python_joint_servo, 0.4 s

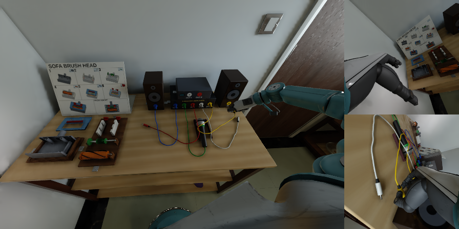R joints 60 83 -77 68 146 -50 -126, 467 -561 36, 41 -14 -90, 32 95 0, 3, tips 19 33 106, 18 59 108, 6 44 63. L joints 101 73 -38 114 88 -110 36, 418 379 418, 0 0 -100, -100 0 0, 96, tips 15 12 123, 21 -106 124, 4 -106 125. Torso joints 257. Base. Head -23 47. Camera 162 -32 531, 63 -27 -73, -39 -92 0
right.servo_j([1.047, 1.448, -1.341, 1.186, 2.552, -0.874, -2.199])
right.gripper.move(0.003)
right.move_thumb(0.019, 0.033, 0.106)
right.move_index(0.018, 0.059, 0.108)
right.move_middle(0.006, 0.044, 0.063)
left.servo_j([1.763, 1.274, -0.667, 1.982, 1.528, -1.912, 0.620])
left.gripper.move(0.096)
left.move_thumb(0.015, 0.012, 0.123)
left.move_index(0.021, -0.106, 0.124)
left.move_middle(0.004, -0.106, 0.125)
torso.move(0.257)
base.move(0.000, 0.000, 0.000)
head.move(-0.405, 0.821)

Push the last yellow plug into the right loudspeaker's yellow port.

right.servo_j([1.046, 1.423, -1.334, 1.143, 2.555, -0.900, -2.221])
right.gripper.move(0.000)
right.move_thumb(0.019, 0.043, 0.101)
right.move_index(0.021, 0.048, 0.102)
head.move(-0.402, 0.820)
